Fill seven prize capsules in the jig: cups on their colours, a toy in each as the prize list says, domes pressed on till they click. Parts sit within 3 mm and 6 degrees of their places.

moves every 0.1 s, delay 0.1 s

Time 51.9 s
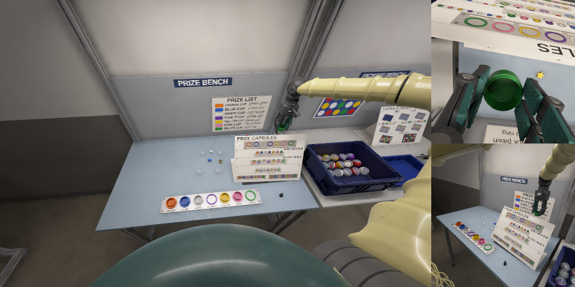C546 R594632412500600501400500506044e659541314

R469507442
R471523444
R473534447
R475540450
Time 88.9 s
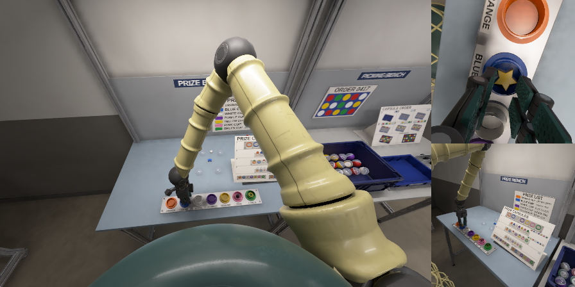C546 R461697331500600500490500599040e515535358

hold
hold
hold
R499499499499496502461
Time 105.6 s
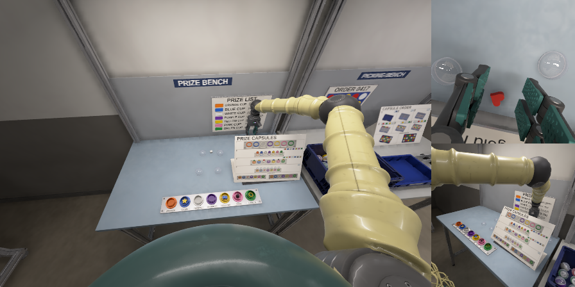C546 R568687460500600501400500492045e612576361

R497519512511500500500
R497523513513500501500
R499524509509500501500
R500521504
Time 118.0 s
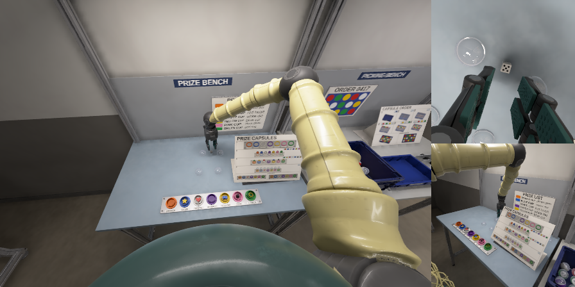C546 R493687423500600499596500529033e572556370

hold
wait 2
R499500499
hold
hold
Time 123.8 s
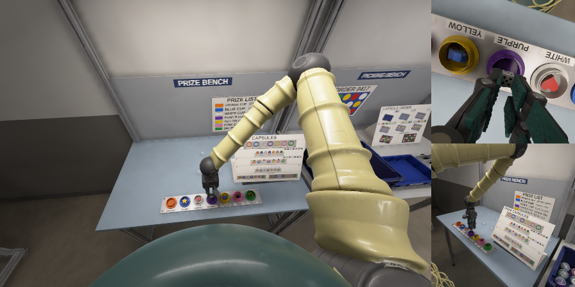C546 R495690339500600500401500489015e574546367

R501513499
R501516500
R500514501
R499509500
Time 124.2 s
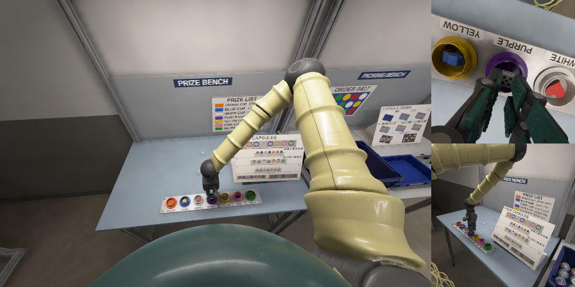C546 R495695339500600500401500489015e573550368

hold
hold
R500500500500500500512
hold
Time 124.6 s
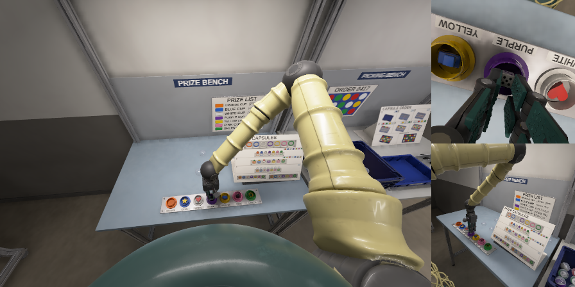C546 R495697339500600500401500489015e572552369

hold
hold
hold
hold
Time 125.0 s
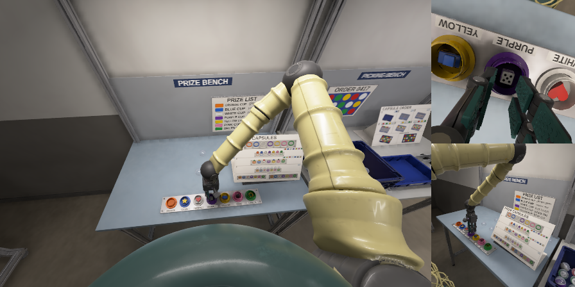C546 R495697339500600500401500489028e572552369

R500490500
R500479502500500500514
R501472516e513476492
R503471532500499500500e519475490
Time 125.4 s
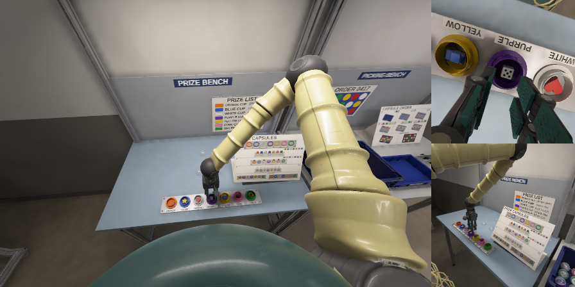C546 R495689342500600500401500489042e575545367

R505479548500499500500e520482491
R506489558500499500500e518493494
R506495563e515502497
R505498563500499500500e511508500
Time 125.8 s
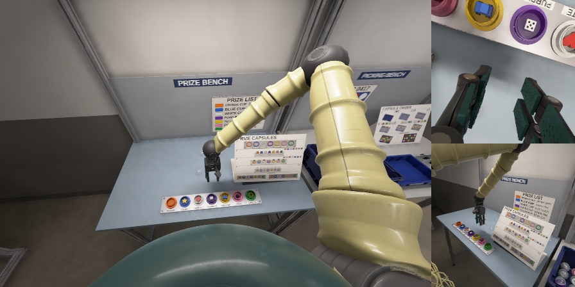C546 R497683362500600500401500488042e582540364

R506500562e509511501
R507500562501499500500e508514502
R508499563
R510500563501499500500
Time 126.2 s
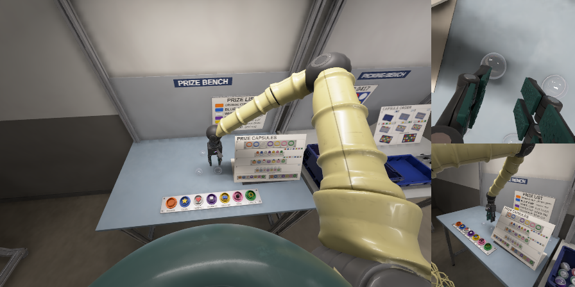C546 R500683393500600499401500486042e587547365

R514500561
R518500559501499500500
R524499558
R529500555501499500500
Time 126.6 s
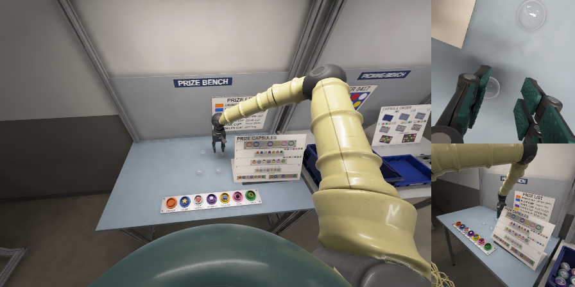C546 R506683416500600499401500485042e589553366

R534500552
R538501548502499500500
R543502544
R546503540501499499500e509514499
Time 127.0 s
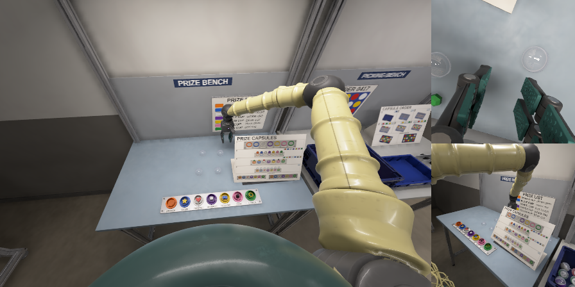C546 R524683441500600500401499483042e595563366

R546505536e507513499
R543506530
R532507521501499500500
R520508512
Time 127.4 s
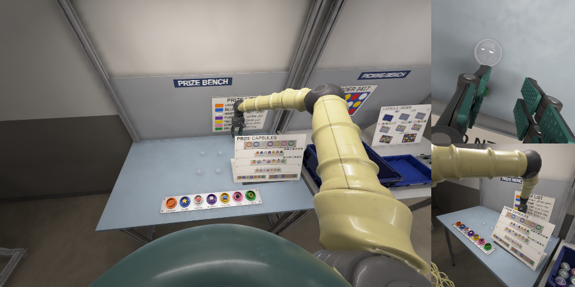C546 R542685455500600499402499482042e598570365

R509505505
hold
hold
hold
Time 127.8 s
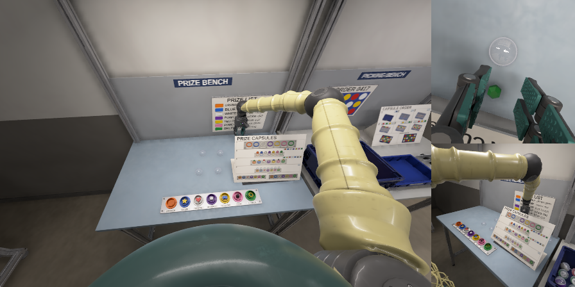C546 R544687456500600500402500482042e599571365

R500506503504500500500
R501513507508500501500
R501520509511499502500
R501523509512499502500
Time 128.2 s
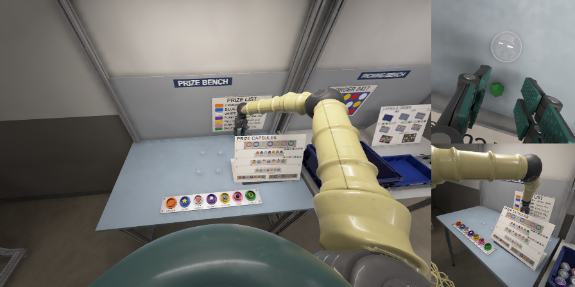C546 R545692459498600510402500481042e600573365

R500523506508499502500
R500520503503500501500
R500518501
R499514500501500500500
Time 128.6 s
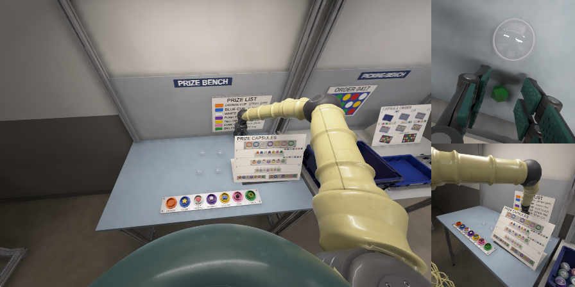C546 R545701461497599516402500481042e600578365

R499508499
hold
hold
hold
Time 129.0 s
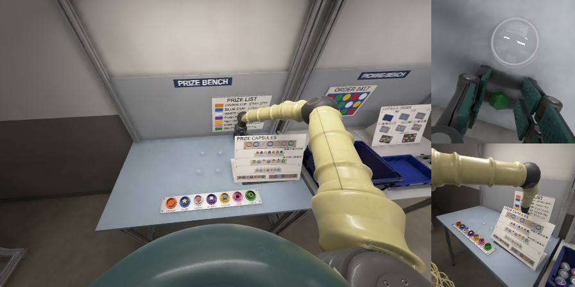C546 R545703461497598517402500481042e599579366

R499500500500500500479
hold
hold
hold
R500499498
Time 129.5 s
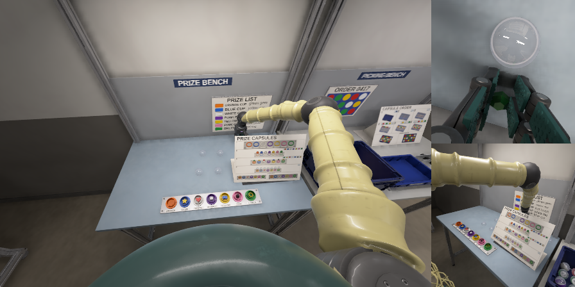C546 R545704461497598517402500481023e599579366

R501498493
R502496487
R503497482
R504499480
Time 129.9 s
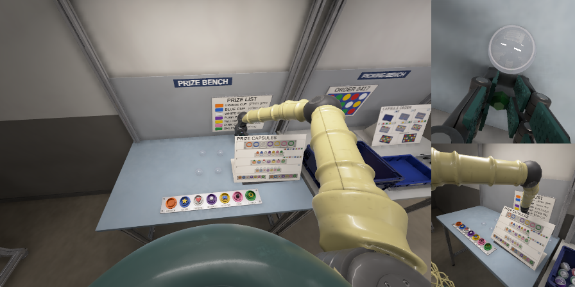C546 R546703457497598517402500481023e603576364

R503501482e508491497
R502502485500500500513
R501502490
hold
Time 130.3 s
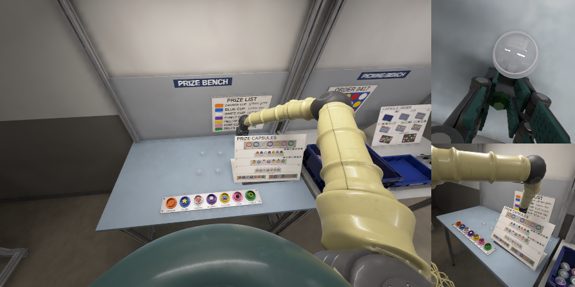C546 R547704450497598518402500481033e606573363

hold
R499499501499500500505
R499492502
R499483504498500499500
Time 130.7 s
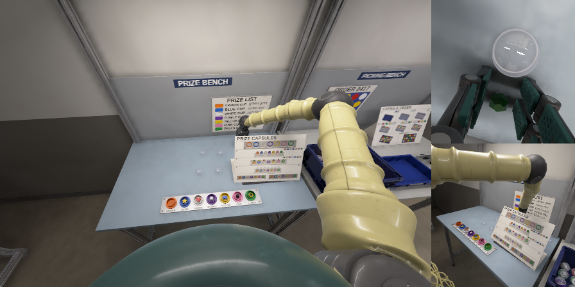C546 R547703450497599517402500481041e606573363

R498475512493500498500
R496473519488500498500
R495478518489499498500
R496485513492499499500
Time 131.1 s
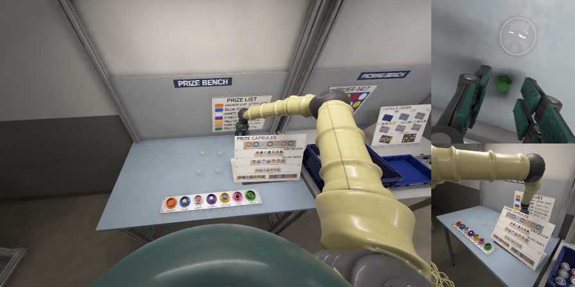C546 R547694455499600507402500481041e602573365

R498491506496500499500
hold
R500499500
hold
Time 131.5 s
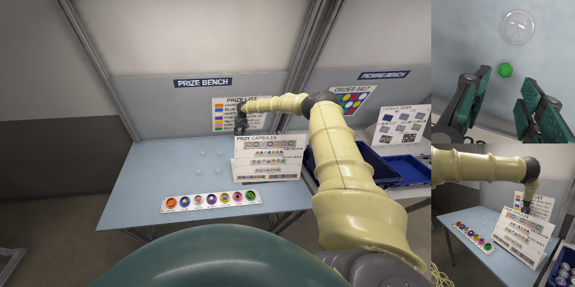C546 R545690458500600500402500480041e597574366

hold
hold
R499508500
R498516501
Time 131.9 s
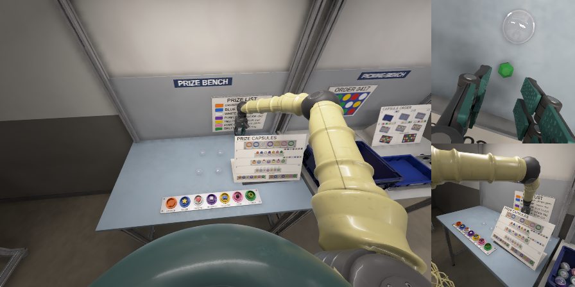C546 R546690458500600500402500480041e597574366

R498522502
R499521502
R499520500
R500515500
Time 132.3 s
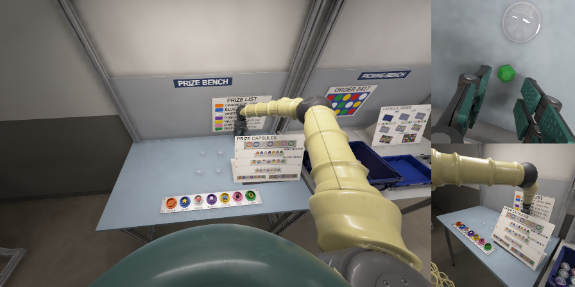C546 R545699459500600500402500480041e595580367

R500509499
hold
hold
hold
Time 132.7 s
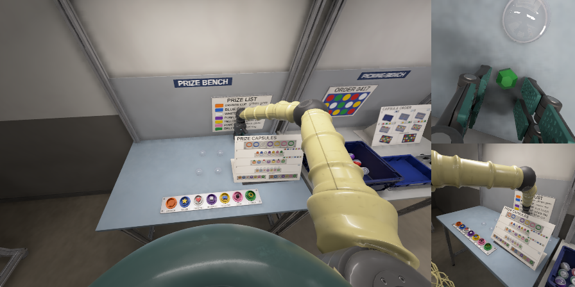C546 R545703459500600500402500480041e593583367

hold
R499500500500501500480
hold
R500499499500500500500
R500499499
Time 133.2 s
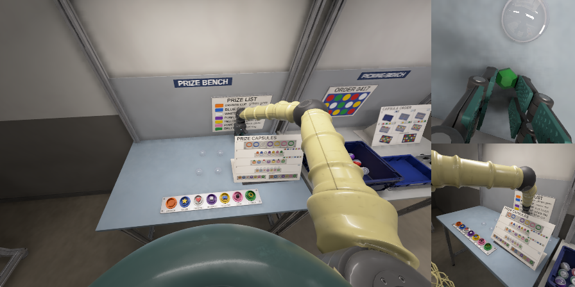C546 R545703459500600500402500481023e593584367

R500498500
R499489500
R497477498
R489465491500500500497e507470497
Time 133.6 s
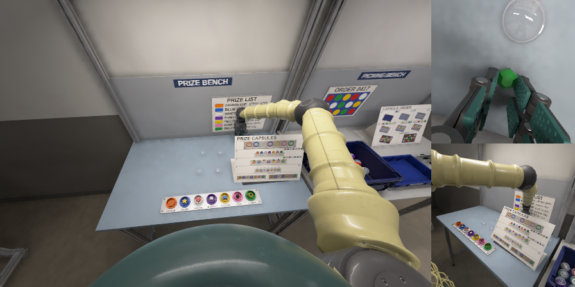C546 R545700459500600500402500481023e594582367

R478460481e505462497
R464465470500501500500e503464497
R455476461e499471498
R453485457499501500500e493476500
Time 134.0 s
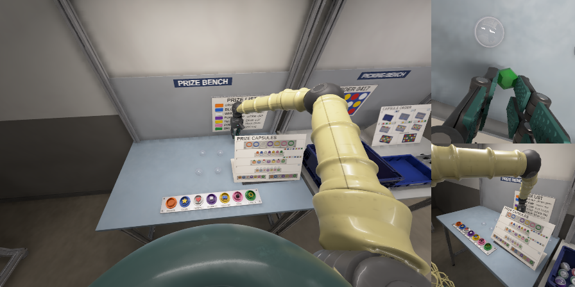C546 R534685449500600501402500482023e597568366

R453491455e488478501
R453495454499501500500
R453496452
R454498452499501500500
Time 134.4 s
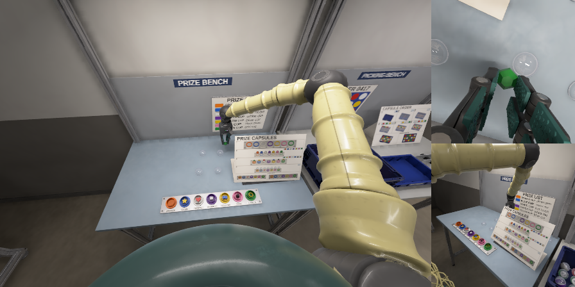C546 R512681427500600501401500483023e591555366

R455500450
R457501450499501500500
R457501450e472486503
R458501449499501500500
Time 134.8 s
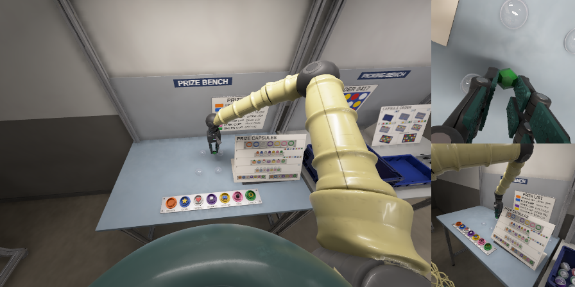C546 R495681407500600501401501484023e583551367

R459501449
R460501448500501500500
R460502448
R460502448
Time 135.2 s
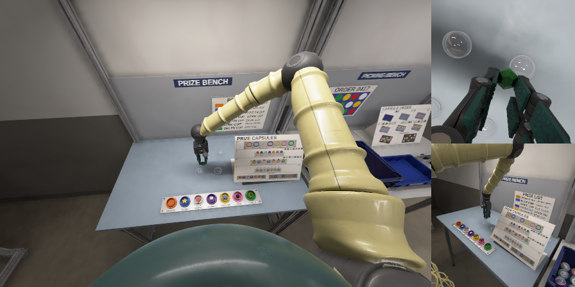C546 R476682382501600501401501486023e564545368

R460502447499501501500
R461502448e457495498
R461503448500501500500
R460503449500501500500
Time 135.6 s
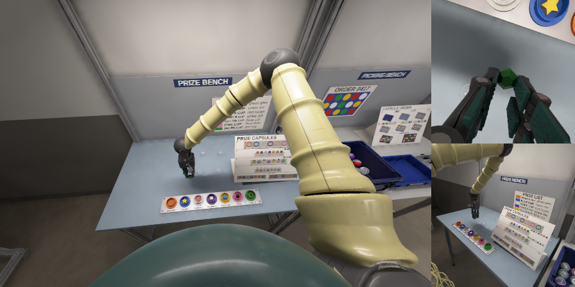C546 R459683358500600501401500487023e545542367

R460505449
R461508452499501500500
R465510458
R474511469
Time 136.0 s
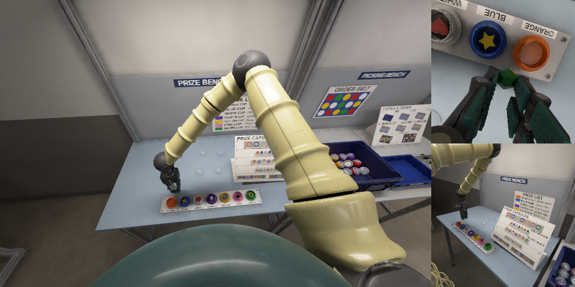C546 R444686339501600500401501489023e529544365

R485512482
R494508493
hold
hold
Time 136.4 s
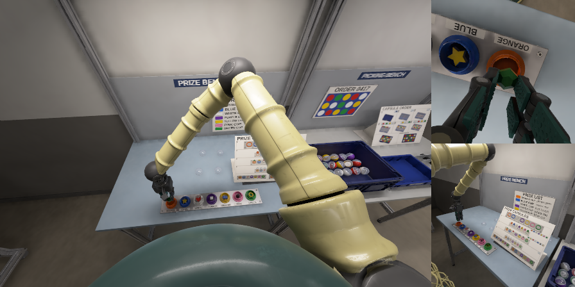C546 R438690332501600500401501489023e518548363

hold
R500507500
R500513500500501500500
R500515500
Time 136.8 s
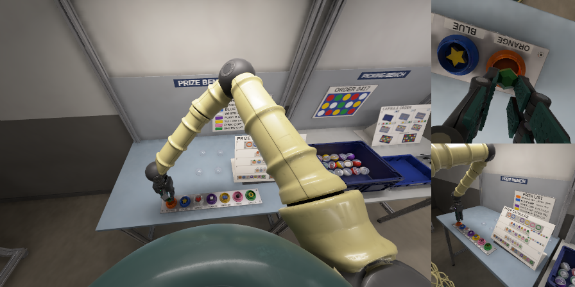C546 R438693332500600500401500489023e518550363

R500513500
R500509500
R500504500
hold
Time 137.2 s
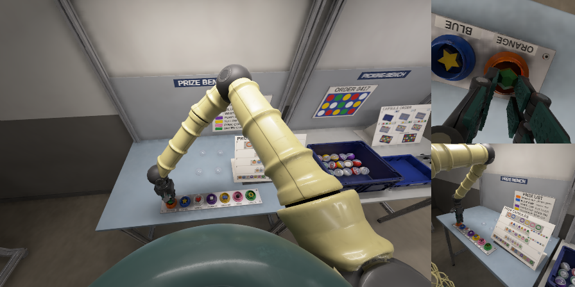C546 R438697333500600500401500490023e517553363

R500501500500500500513
hold
hold
hold
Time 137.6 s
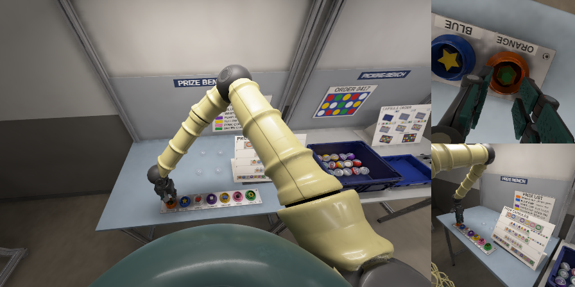C546 R438697333500600500401500490036e517553364

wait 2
R500490499
R501479502500500500530
R507471517
R514470534
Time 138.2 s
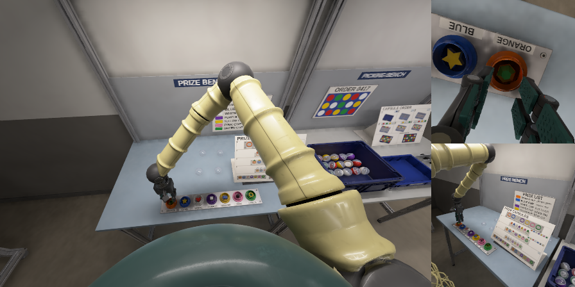C546 R439691334500600500401500489048e522547364

R521479548500500500500e539486506
R524490556e539496507
R525498559e538505508
R526502560e535509507
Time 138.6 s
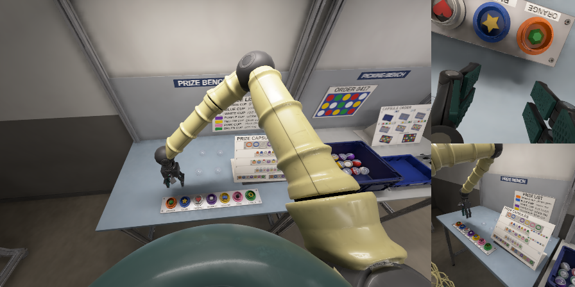C546 R448683355500600500401500489066e538545367

R526503559e533511506
R526503559
R525503559
R525502560
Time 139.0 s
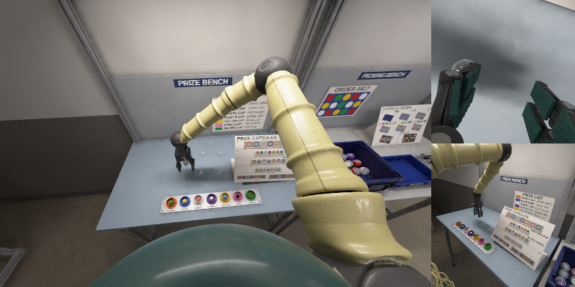C546 R457684379500600499401500489066e549550369

R525500560
R525499559
R524500556
R522502551e508514502
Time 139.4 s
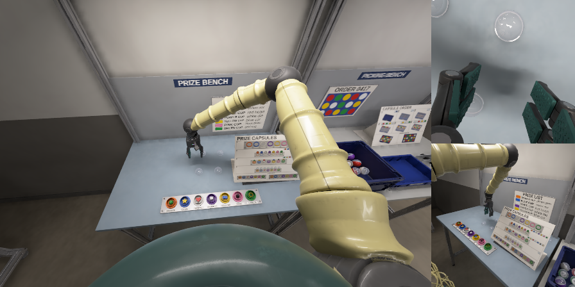C546 R469684408500600499401500490066e562559371

R516505538
R509506524
R503504510
hold
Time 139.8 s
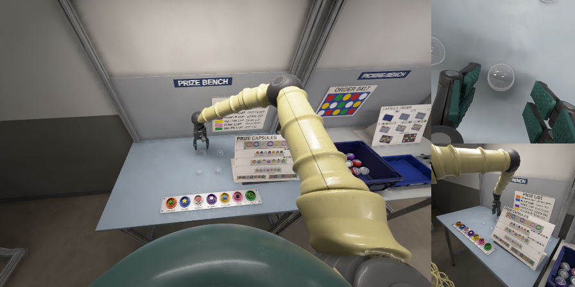C546 R476687422500600499401500490066e563563372

R499500499
hold
R500501500
R500507500
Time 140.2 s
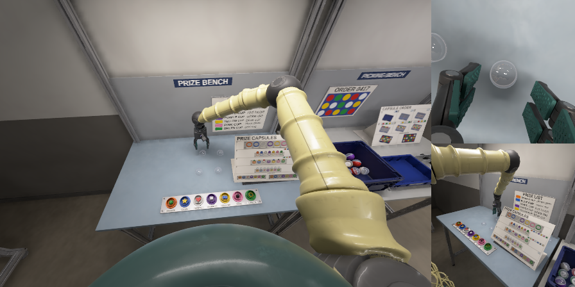C546 R476687423500600500401500490066e563564372

R499514499
R499522499
R499526500
R500525500
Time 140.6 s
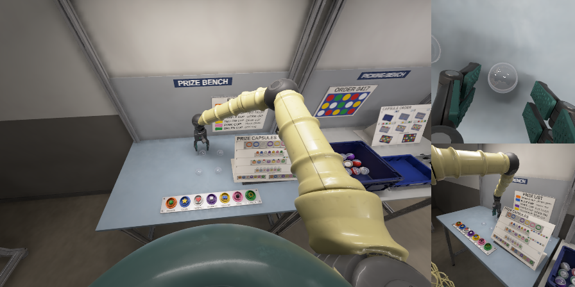C546 R475693423500600500401500490066e561568372

R500522499
R500517499
R500514499
R500508500
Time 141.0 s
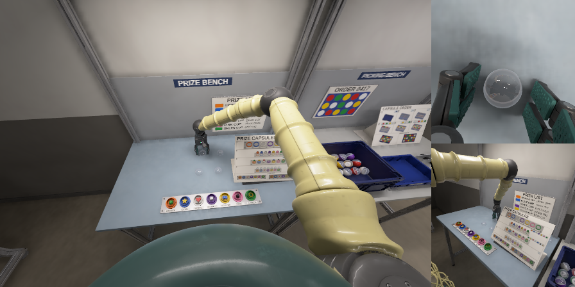C546 R475703423500600500401500490066e559575373

hold
hold
hold
R499500500500500500475
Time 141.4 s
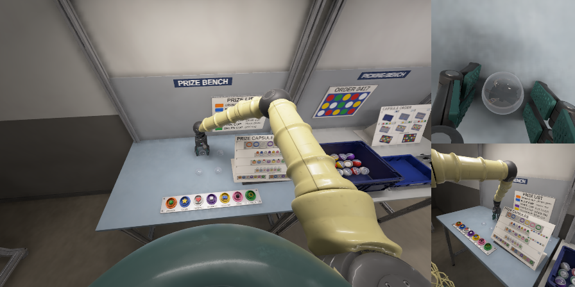C546 R475705423500600500401500490066e559576373

hold
hold
hold
hold
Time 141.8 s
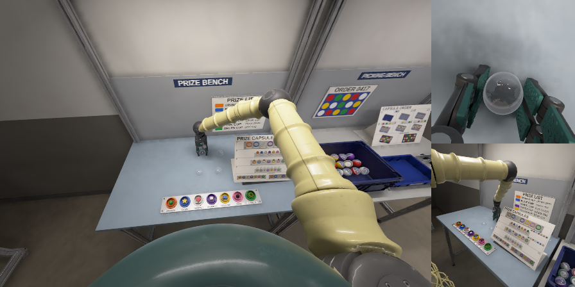C546 R475705423500600500401500490044e559576373

hold
R500494500
R500484500
R498472494e504477499
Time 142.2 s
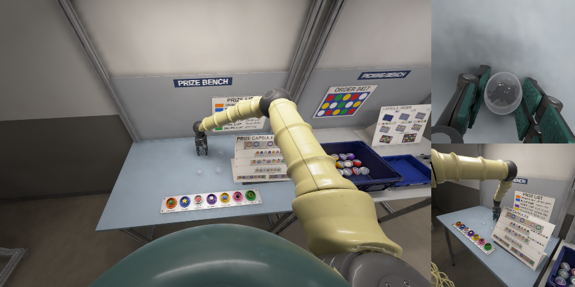C546 R475703423500600500401500490042e559576372

R494460484e505464497
R488459471
R481467456
R477478446
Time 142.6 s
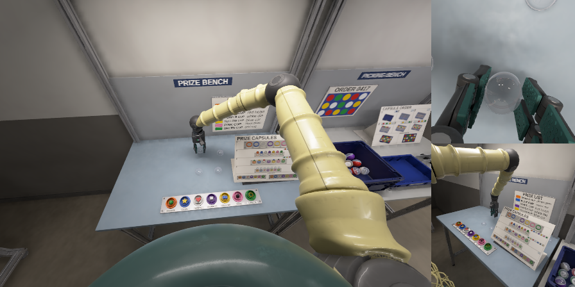C546 R471686411500600501401500490042e561559371

R476487443
R476493441
R476495441e478482496
R476497440e475484496
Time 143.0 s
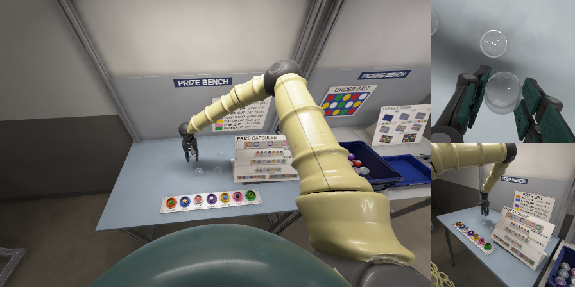C546 R462682389500600501401500490042e556551370

R476497440e471485495
R476500441e469489495
R476504442
R476509441
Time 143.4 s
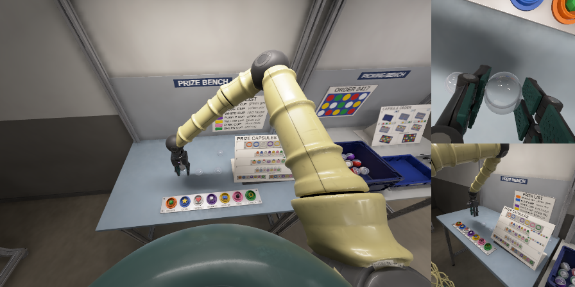C546 R452682363500600501401500490042e544544367

R476512442
R478515445
R479519449
R484519460
